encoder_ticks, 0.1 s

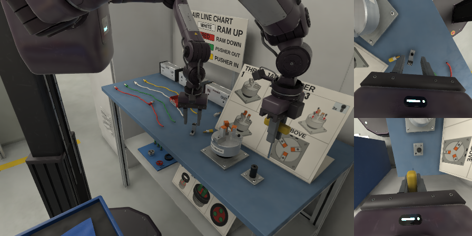R joints 112 25 -138 80 -55 25 -157, 573 -217 216, 0 0 -100, 85 53 0, 17. L joints 88 25 -126 100 -53 -8 -123, 406 110 69, 0 0 -100, -96 28 0, 42. Torso joints 894. Base. Camera 270 -707 581, 8 85 -51, 100 -9 0
3321,2330,477,2960,1427,2338,267,17,3050,2330,613,3190,1440,1954,651,42,894,0,0,2048

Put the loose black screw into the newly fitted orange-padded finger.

3321,2330,477,2960,1428,2338,267,0,3044,2328,609,3184,1447,1950,649,42,895,0,0,2048
